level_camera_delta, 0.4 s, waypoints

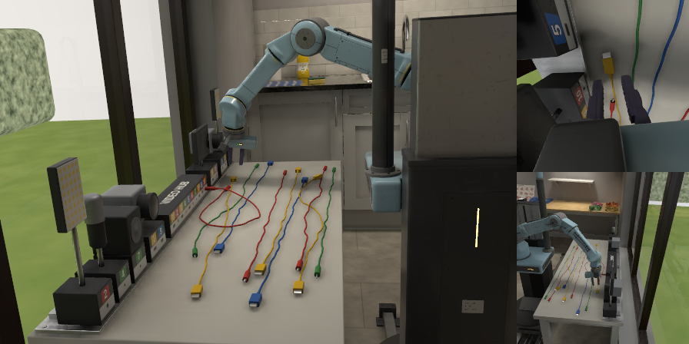R -110 396 1635, -13 97 22, 99 14 -5, 25. Base. Camera 469, -2 26 97, 100 6 0

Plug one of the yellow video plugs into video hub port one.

R491556502500499500500 B500500500
